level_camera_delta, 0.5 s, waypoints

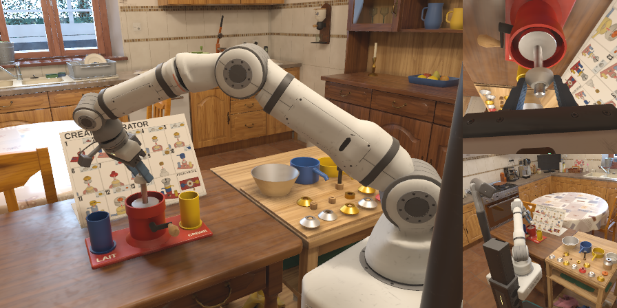R -246 386 936, 34 86 37, -73 0 68, 42. Base. Camera 582, -1 33 94, 100 3 0

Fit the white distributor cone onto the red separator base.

R500560500500500500492
